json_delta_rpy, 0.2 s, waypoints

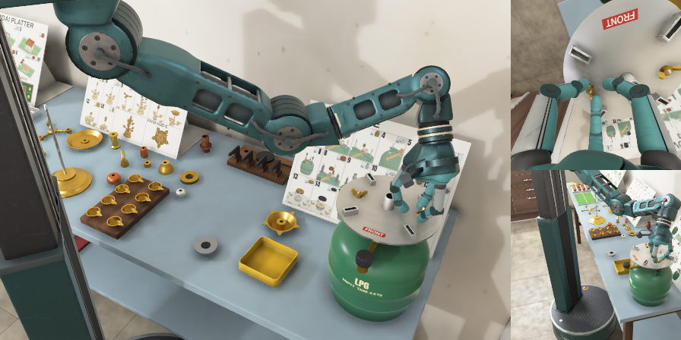R 589 -220 279, -4 3 -100, 10 99 2, 25, tips 0 -21 153, 18 10 153, -17 10 152. Base. Camera 36 -788 928, 28 74 -61, 94 -35 0

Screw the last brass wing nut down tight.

{"arm": {"position": {"x": 1.2, "y": -0.7, "z": 1.1}, "rotation": {"roll": 2.0, "pitch": 3.7, "yaw": -5.0}, "grip": 0.14, "thumb": {"thumb_x": 0.0, "thumb_y": 6.5, "thumb_z": -2.8}, "index": {"index_x": 0.2, "index_y": -0.2, "index_z": 0.2}, "middle": {"middle_x": -0.9, "middle_y": 0.4, "middle_z": 0.4}}, "base": {"forward": 0.1, "left": 0.0, "turn_left": 0.0}}
